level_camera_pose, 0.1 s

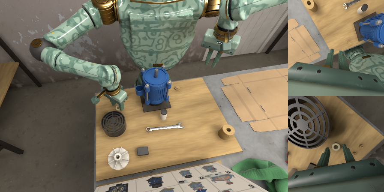R -139 622 396, 1 100 0, -83 0 56, 40. L 257 419 463, -1 100 0, -88 0 47, 16. Base. Camera 1483, -2 81 59, 100 2 0
R465656349501600500417500556040 L564605366499600500412500547016 B500500500

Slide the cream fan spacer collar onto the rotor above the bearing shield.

R465659349501600500417500555040
